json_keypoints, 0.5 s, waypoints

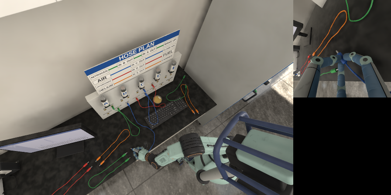R 308 526 49, 65 39 -65, -56 -34 -76, 10, tips 0 -11 143, 13 4 144, -13 4 144. Base. Camera 164 519 1216, 39 -25 -89, -53 -85 1
{"arm": {"points": [230.4, 479.5, 127.8, 316.5, 531.3, 60.5, 300.0, 521.2, 38.1], "thumb": [0.0, -11.2, 142.8], "index": [12.9, 4.3, 143.9], "middle": [-12.9, 4.2, 143.9]}, "base": [0.0, 0.0, 0.000]}

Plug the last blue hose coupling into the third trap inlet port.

{"arm": {"points": [230.6, 480.4, 130.7, 314.1, 530.5, 59.8, 303.0, 523.6, 44.7], "thumb": [0.0, -10.0, 142.0], "index": [2.8, 2.9, 139.6], "middle": [-2.9, 2.8, 139.6]}}
